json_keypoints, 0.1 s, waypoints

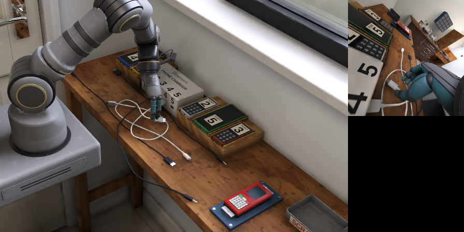R 401 -5 840, 0 0 -100, -46 -89 0, 26, tips 13 20 105, 18 59 106, 4 59 105. Base. Camera -267 -941 1689, 50 63 -60, 81 -59 5
{"arm": {"points": [401.0, -5.1, 960.2, 411.3, 15.5, 840.2, 390.1, -25.2, 840.2], "thumb": [12.9, 20.2, 104.6], "index": [17.7, 58.7, 105.6], "middle": [3.5, 58.9, 105.2]}, "base": [0.0, 0.0, 0.000]}

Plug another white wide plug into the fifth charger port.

{"arm": {"points": [400.6, -5.8, 960.3, 410.4, 13.9, 840.4, 390.7, -24.1, 840.2], "thumb": [12.9, 23.2, 104.1], "index": [17.7, 55.7, 105.1], "middle": [3.6, 58.8, 105.1]}, "base": [0.2, 0.0, 0.000]}
